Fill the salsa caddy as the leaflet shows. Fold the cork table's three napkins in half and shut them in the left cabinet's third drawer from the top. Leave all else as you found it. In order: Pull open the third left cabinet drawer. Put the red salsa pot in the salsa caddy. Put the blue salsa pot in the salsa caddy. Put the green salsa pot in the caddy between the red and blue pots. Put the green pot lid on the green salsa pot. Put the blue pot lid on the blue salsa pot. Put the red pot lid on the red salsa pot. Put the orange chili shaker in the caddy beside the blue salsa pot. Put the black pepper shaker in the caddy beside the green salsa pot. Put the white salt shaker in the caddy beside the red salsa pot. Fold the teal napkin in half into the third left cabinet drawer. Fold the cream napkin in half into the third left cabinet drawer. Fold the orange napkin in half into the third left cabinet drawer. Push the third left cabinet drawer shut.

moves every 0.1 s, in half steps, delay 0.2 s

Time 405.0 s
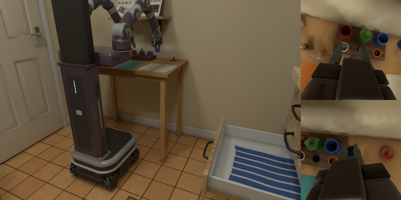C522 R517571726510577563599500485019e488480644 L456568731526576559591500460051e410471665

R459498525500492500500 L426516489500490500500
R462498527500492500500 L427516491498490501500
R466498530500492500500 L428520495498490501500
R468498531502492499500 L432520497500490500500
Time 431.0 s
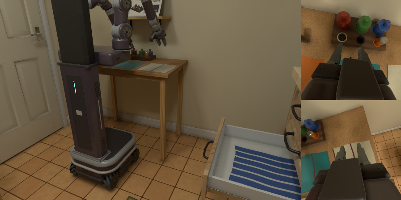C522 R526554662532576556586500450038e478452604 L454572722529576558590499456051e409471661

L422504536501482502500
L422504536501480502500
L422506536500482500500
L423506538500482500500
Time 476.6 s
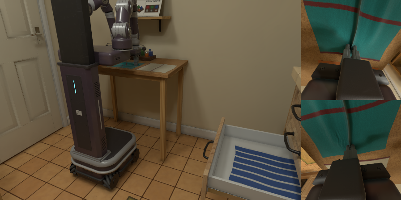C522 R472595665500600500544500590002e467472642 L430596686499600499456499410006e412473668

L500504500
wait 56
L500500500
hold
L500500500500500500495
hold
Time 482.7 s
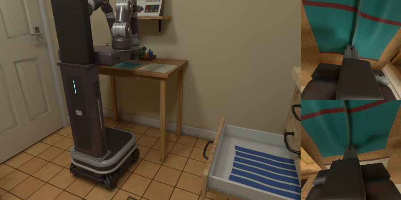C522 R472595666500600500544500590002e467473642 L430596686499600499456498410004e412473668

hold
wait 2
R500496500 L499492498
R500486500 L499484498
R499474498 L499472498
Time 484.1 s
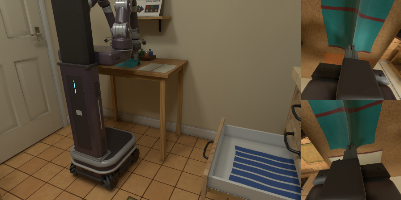C522 R472583666500600500544500590002e466464634 L430583686500600499456499410002e406464662

R500464500 L497464499
R499464498 L499464498
R499464498 L499464498
R501464497 L499464498
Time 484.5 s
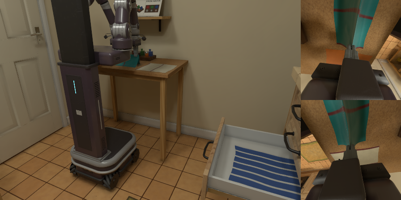C522 R472575666500600500544500590002e465459629 L429576686500600499456499410002e403460659

R502464499 L497464499
R500464500 L498464501502500499500
R500464500 L497464499
R499464498 L499464498
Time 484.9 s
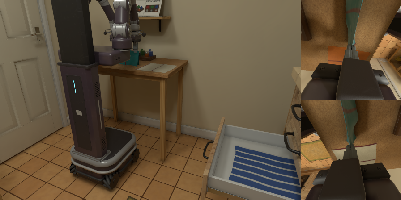C522 R472568666500600500544500590002e464455624 L429568686500600499456499410002e400456655

R499466498 L499464498
R500472500 L499470498
R500480500 L497480499
R499490498
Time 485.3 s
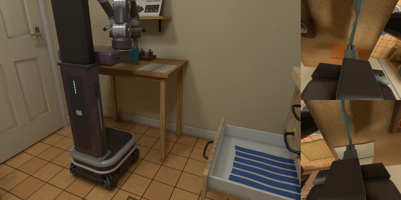C522 R472560666500600500544500590002e463452619 L429561686500600500456500410002e396453651

L500496500
hold
R501498497 L499498498
hold
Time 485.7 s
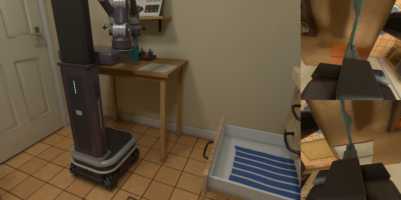C522 R472558666500600500544500590002e463451617 L429558687500600500456500410002e395452650

hold
hold
hold
hold
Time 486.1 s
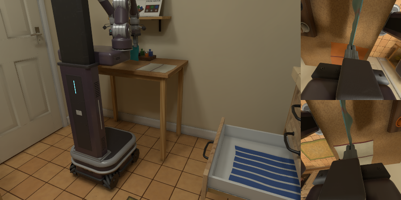C522 R472558666500600500544500590002e463451617 L429558686500600500456500410002e395452650

hold
hold
hold
hold
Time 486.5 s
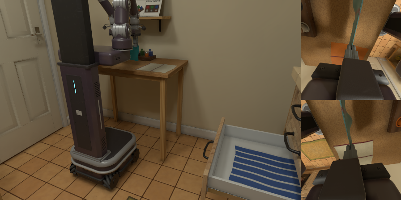C522 R472558666500600500544500590002e463451617 L429558687500600500456500410002e395452650

R497498499 L499496498
R497496499 L501496497
R497494499 L501496497
R497494499 L501496497
L501496497
R497498499
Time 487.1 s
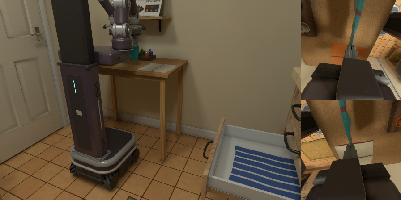C522 R472557666500600500544500590002e463451617 L430558686500600500456500410002e395452650

hold
hold
L499498498
B498499497
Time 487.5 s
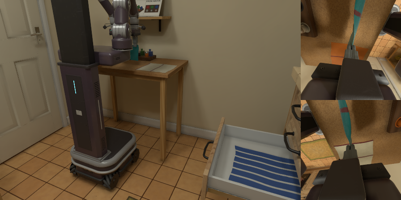C522 R472557666500600500544500590002e462451617 L430558686500600500456500410002e395452650

B491495485
B480490468
B469485451
R501496490 L501494488502500499500 B462482442
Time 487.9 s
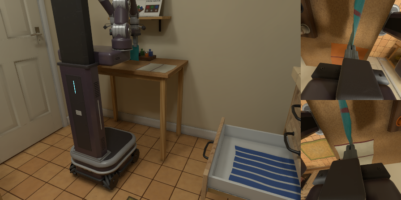C522 R473557664500600500545500589002e463451615 L431558685500600500454500411002e396452648

L500496493 B461481440
B466483446
B474488458
B486494477
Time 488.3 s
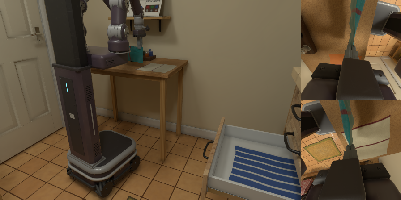C522 R483557636500600501559500581002e465451589 L445557662501600500441501419002e404451633

B496498491
B501498493
B503497486
B504495476
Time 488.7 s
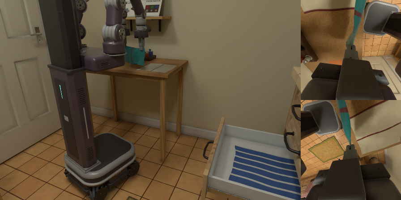C522 R486557621500600501565499576002e465451577 L451557651501600500435501424002e408452626

B504494468
B505492461
B506490453
B507489447
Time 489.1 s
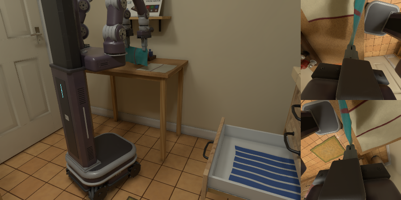C522 R492557617500600500570500572002e468451573 L459558649501600500430500429002e414452625

B507488440
B508487435
B508486430
B509485426
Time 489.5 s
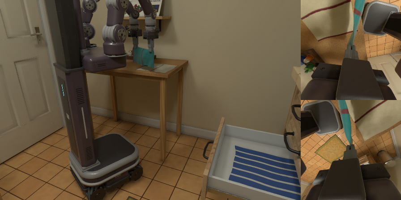C522 R504557602500600500580500560002e474451562 L476558639501600500420500440002e428452622

B509484422
B510483419
B510482416
B510482415
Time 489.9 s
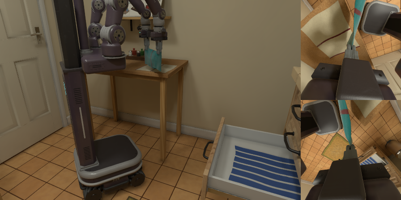C522 R516557578500600500591500541002e478451546 L497558620501600500409500459002e447452615

B510482414
B510483415
B510483415
B510483418
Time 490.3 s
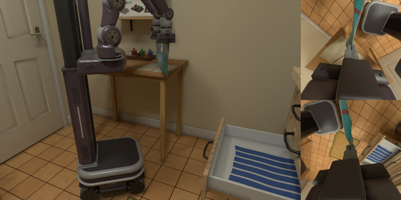C522 R524557548500600500598500518002e479451527 L516558594500600500402500483002e466452601

B510483420
B509484423
B508485427
B508486431
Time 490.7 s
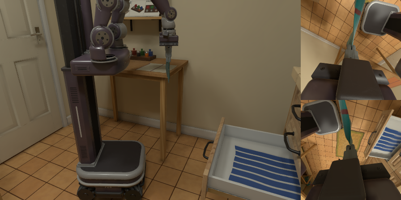C522 R525557518500600500600500493002e476451508 L528558564500600499400500507002e481452583

B508487437
B507488443
B506490450
B506491457
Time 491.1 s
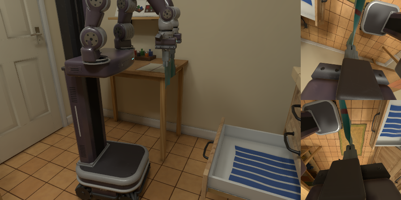C522 R519557493500600500596500473002e469451494 L531557538500600499404500527002e489452566

B505493464
B504494471
B502496479
B501498487
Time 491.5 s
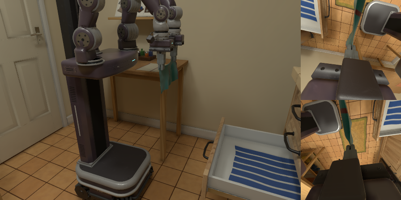C522 R513557478500600500592500461002e464451485 L531558521500600499408500540002e493452554

B502499495
B507500500
B517502501
B530503500
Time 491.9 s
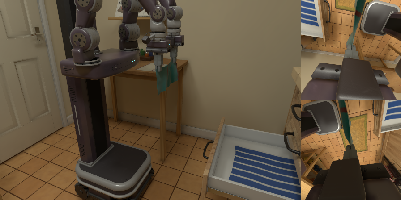C522 R510557473500600500590500457002e462451482 L530557515500600499410501544002e494452550

B542503500
B551504501
B558505501
B563506500
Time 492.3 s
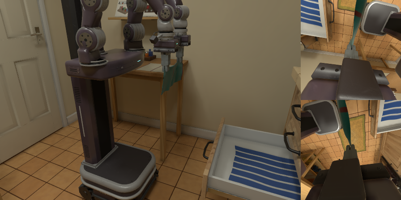C522 R521557470501600500590499457002e472451478 L541557512501600499410501544002e505452546

B565506500
B566506500
B564505501
B560505501
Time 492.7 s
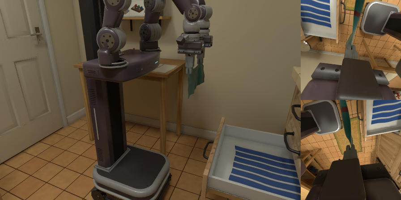C522 R546557460500600500590500457002e497451469 L566558502500600499410500544002e529452537

B553504500
B544504500
B534503500
B523502500
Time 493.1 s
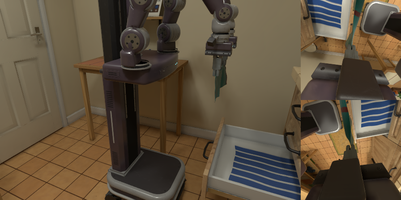C522 R570557451500600500590500457002e521451460 L590558493500600499410500543002e553451528

B511501500
hold
hold
hold
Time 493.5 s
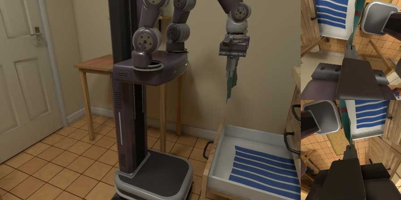C522 R580557448500600500590500457002e530451457 L600558489500600499410500543002e562451525

hold
hold
hold
hold
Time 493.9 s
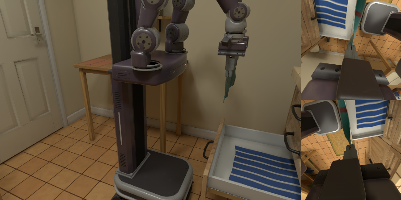C522 R580557448500600500590500457002e531451457 L599558490500600499410500543002e563452525

hold
hold
hold
hold
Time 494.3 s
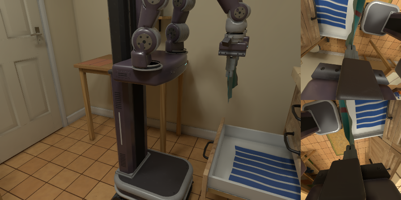C522 R580557448500600500590500457002e531451457 L599558490500600499410500543002e563452525

E500506
E500523
E500542
E500549
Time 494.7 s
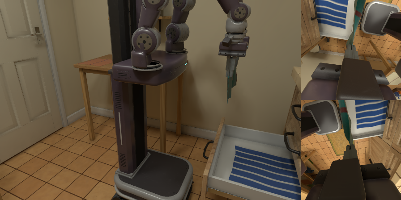C522 R580557448500600500590500457002e531451457 L600558490500600499410500543002e563452525

E500536
hold
hold
hold
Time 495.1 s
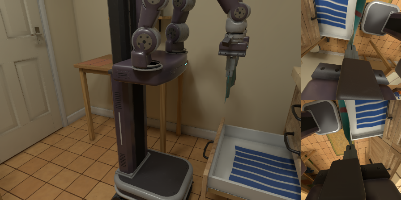C522 R580557448500600500590500457002e531451457 L600558490500600499410500543002e563452525

hold
hold
hold
hold
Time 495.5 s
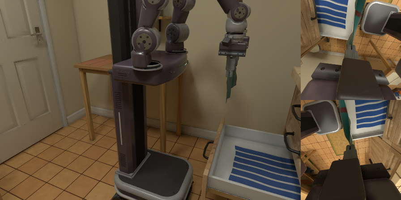C522 R580557448500600500590500457002e531451457 L599558490500600499410500543002e563452525

hold
hold
hold
hold
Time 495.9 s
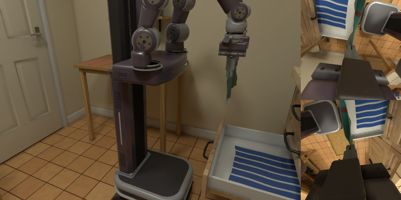C522 R580557448500600500590500457002e531451457 L599558490500600499410500543002e563452525

hold
hold
hold
hold
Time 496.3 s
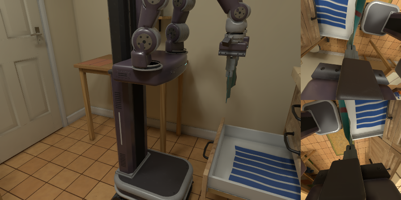C522 R580557448500600500590500457002e531451457 L599558490500600499410500543002e563452525

R509508496499500498500 L509508496499500498500
R522520490498500496500 L523520487498500496500
R536534483497500495500 L537534480497500495500
R542544478497502493500 L542542478497500493500
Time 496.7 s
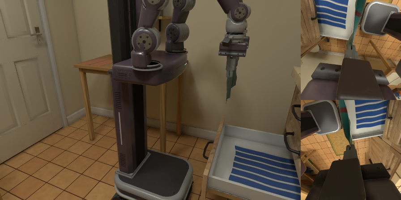C522 R580558448500600500590500457002e532452456 L600558489500600499410501543002e563452524

R544548477496502491500 L546548476497502493500
R544548477496500491500 L544548477496502491500
R543548479496500491500 L542550478496500491500
R542550480496502491500 L541550478496500491500
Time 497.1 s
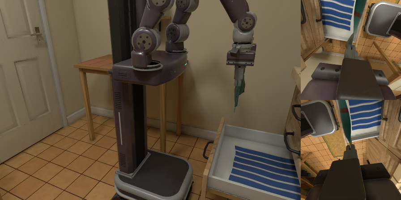C522 R589567443504600498590495456002e541458454 L609567485504600497410505544002e571458518

R538554482496502491500 L540554481496500491500
R536556483496500491500 L538556482496500491500
R536556483497500493500 L538556482497500493500
R534556484497500493500 L536556483497500493500
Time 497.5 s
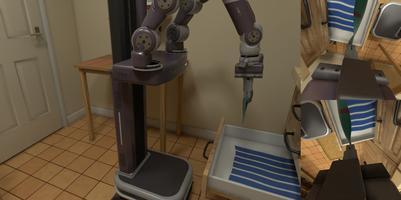C522 R598578439509599495589490456002e551466451 L618578480509599495411511544002e579467512

R533558485497500493500 L533560485497500493500
R529560486497500493500 L531560485497500493500
R528560484497500493500 L531560485497500493500
R529560486498500492500 L529562486497500493500
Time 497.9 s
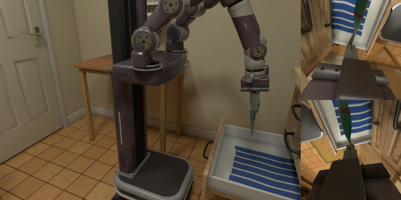C522 R606590435514599493589485457002e559476448 L626591476514599493411515543002e586477507

R527562487498500492500 L527562487497500493500
R525562488497500493500 L527562487497500493500
R525562488497500493500 L527562487497500493500
R525562488 L525562488497500493500
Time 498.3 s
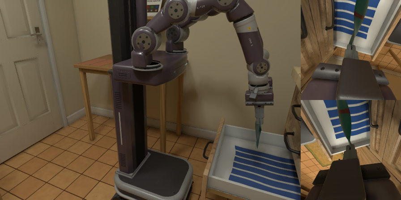C522 R612604432518598492588480457002e566488446 L632604473518598491412520543002e592489503

R525562488497500495500 L523564489497500495500
R525562488 L525564488
R523562489498500496500 L523564489498500496500
R522564490498500496500 L522564490
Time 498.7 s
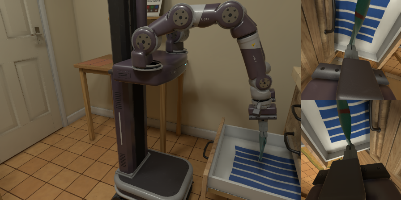C522 R618617429521597490587477457002e570502444 L638618470521597490413524543002e596503500

R520564491 L522564490498500496500
R519562489 L520562491
R515550490 L516550492
R511532495498500496500 L510534498
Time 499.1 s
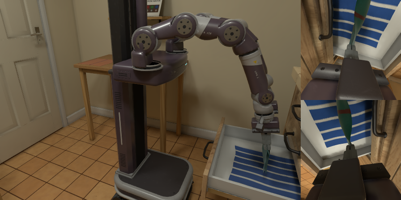C522 R622631427522597489587475458002e573517443 L643632468522597489413525543002e599518499

R504514498 L504516500
L500504500
R498498501 L500496500499500498500
hold
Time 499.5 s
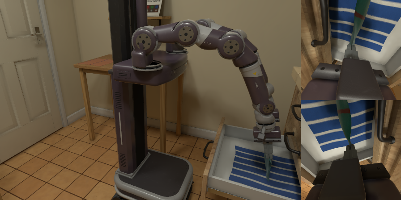C522 R625639426523597489587474458002e573526443 L645641467523597489413525542002e600528499

L498498501
hold
hold
hold
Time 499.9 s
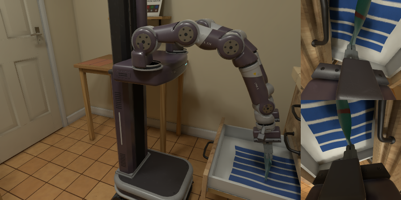C522 R625640426524597489587474458002e573526443 L645640467523597489413526542002e599528499

hold
hold
hold
hold
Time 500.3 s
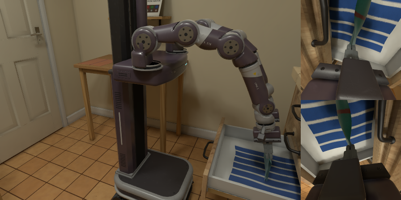C522 R625640426523597489587474458002e573526443 L645640467523597489413526542002e599528499

hold
hold
hold
hold
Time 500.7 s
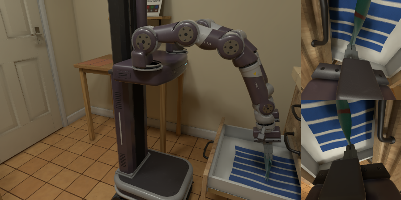C522 R625640426523597489587474458002e573526443 L645640467523597489413526542002e599528499

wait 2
R498506501 L498504501
R496514502 L498514501
R494522501 L495522503
R492524502 L493526503
R488526503500502500500 L489526505
R486524507 L484526508500502500500
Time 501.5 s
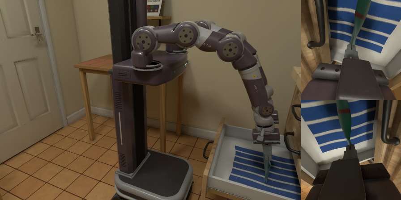C522 R625643426523597489587474458002e573529443 L645643467523597489413526542002e599531499

R480522509501500502500 L478522510501502502500
R475518512502500504500 L476518514502500504500
R473514513502500504500 L473514513
R474512515 L473514513502500504500
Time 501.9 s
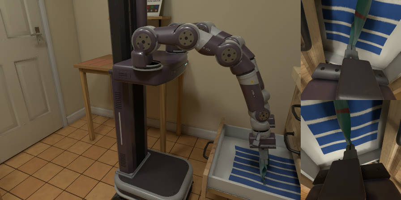C522 R622648427522597489587475457002e573533443 L642649468523597489413525543002e598535499

R474514515501500502500 L473516513
R475518512502500504500 L475518512502500504500
R475520512 L475518512
R475518512501500502500 L477520511501500502500
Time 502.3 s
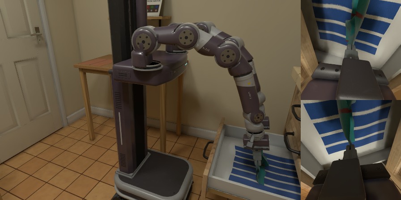C522 R617652429521597490587477457002e572534444 L637653471520597490413523543002e598536499

R477518511501500502500 L477520511501500502500
R477520511502500504500 L477520511501500502500
R477520513 L477520511501500502500
R477520513501500502500 L477520511502500504500
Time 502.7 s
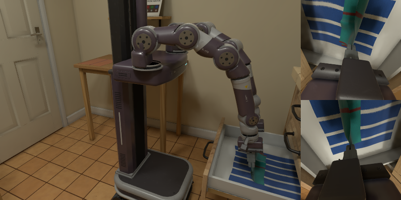C522 R612656432518598491588479457002e571537445 L632657473519598491412521543002e597539499

R477520511501500502500 L477520511
R477520511502500504500 L477520511502500504500
R477520511502500504500 L478520510500500504500
R477522511502500504500 L478522510502500504500
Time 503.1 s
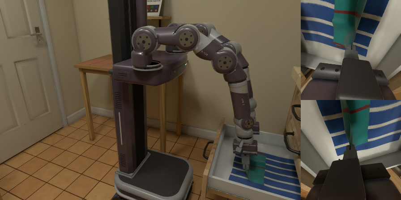C522 R607661434516598492588482456002e570541446 L627662475516598492412518543002e595542499

R477520511502500504500 L477522513502500504500
R477518511502500504500 L477520511502500504500
R473518513502500504500 L475518512
R475516512 L475516512502500504500
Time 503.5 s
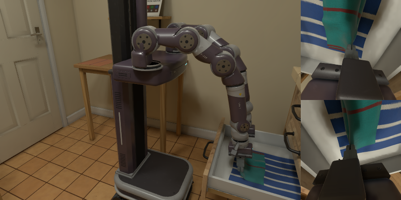C522 R603666436513599493589485456002e570544446 L623667478514599493411515544002e594545499

R478512510501500502500 L478510510
R484506508501500502500 L484506508
L491502504
hold
